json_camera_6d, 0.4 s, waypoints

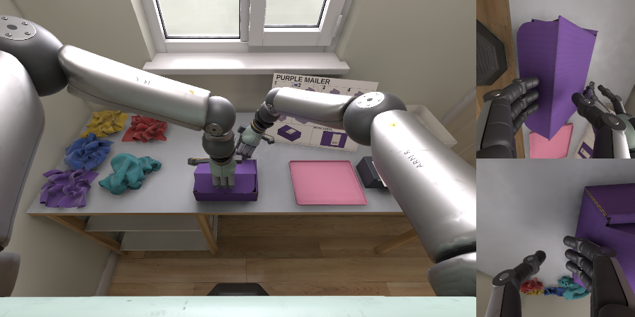R 2 -33 846, -46 54 70, 1 80 -61, 30, tips 0 -25 145, 23 21 147, 0 23 147, -23 23 147. L -44 45 675, 0 36 93, 0 -93 36, 52, tips 0 35 145, 23 -35 147, 0 -35 147, -23 -35 146. Base. Head 0 52. Camera 1480, 0 -61 -79
{"right": {"position": [0.002, -0.033, 0.846], "rotation": [0.887, 0.272, 0.372, 0.010, 0.795, -0.606], "gripper": 0.030, "thumb": [0.000, -0.025, 0.145], "index": [0.023, 0.021, 0.147], "middle": [0.000, 0.023, 0.147], "ring": [-0.023, 0.023, 0.147]}, "left": {"position": [-0.044, 0.045, 0.675], "rotation": [-1.000, -0.001, -0.003, 0.000, -0.933, 0.360], "gripper": 0.052, "thumb": [0.000, 0.035, 0.145], "index": [0.023, -0.035, 0.147], "middle": [0.000, -0.035, 0.147], "ring": [-0.023, -0.035, 0.146]}, "base": [0.000, 0.000, 0.000], "head": [-0.001, 0.908]}

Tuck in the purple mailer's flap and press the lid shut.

{"right": {"position": [0.002, -0.032, 0.846], "rotation": [0.887, 0.273, 0.372, 0.010, 0.794, -0.607], "gripper": 0.030, "thumb": [0.000, -0.024, 0.145], "index": [0.023, 0.024, 0.146], "middle": [0.000, 0.023, 0.147], "ring": [-0.023, 0.022, 0.147]}, "left": {"position": [-0.044, 0.046, 0.683], "rotation": [-1.000, 0.000, -0.002, -0.001, -0.936, 0.353], "gripper": 0.049, "thumb": [0.000, 0.035, 0.145], "index": [0.023, -0.033, 0.147], "middle": [0.000, -0.033, 0.146], "ring": [-0.023, -0.032, 0.147]}, "base": [0.000, 0.000, 0.000], "head": [-0.003, 0.906]}
